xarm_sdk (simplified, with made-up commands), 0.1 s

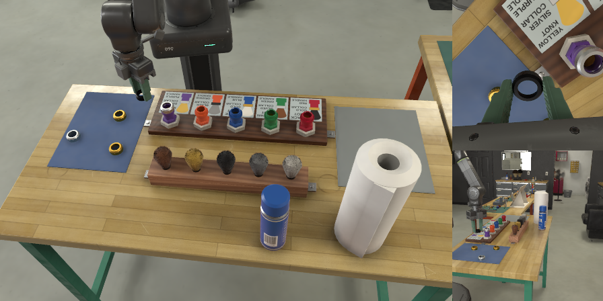R 399 -134 865, 0 -1 -100, 74 68 -1, 35. Camera 1212 88 1566, -64 -1 -77, 6 100 -6
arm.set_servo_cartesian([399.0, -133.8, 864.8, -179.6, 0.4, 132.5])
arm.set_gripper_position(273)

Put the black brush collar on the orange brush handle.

arm.set_servo_cartesian([417.5, -88.1, 874.5, -179.9, -0.1, 141.8])
arm.set_gripper_position(211)
